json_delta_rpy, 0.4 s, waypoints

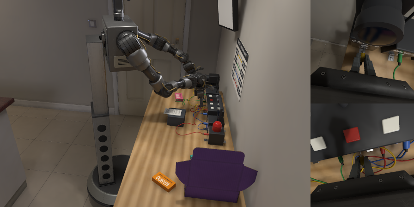R 611 -126 53, 14 -6 -99, -38 -92 0, 13. L 725 157 55, 51 -21 -84, -37 -93 0, 13. Base. Camera -151 -1635 962, 23 85 -48, 97 -25 2

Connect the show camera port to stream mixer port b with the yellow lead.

{"right": {"position": {"x": 5.1, "y": -1.8, "z": 0.8}, "rotation": {"roll": 0.2, "pitch": -0.4, "yaw": 0.5}, "grip": 0.00}, "left": {"position": {"x": 5.1, "y": -2.0, "z": -0.3}, "rotation": {"roll": 0.0, "pitch": -0.3, "yaw": 0.1}, "grip": 0.00}}
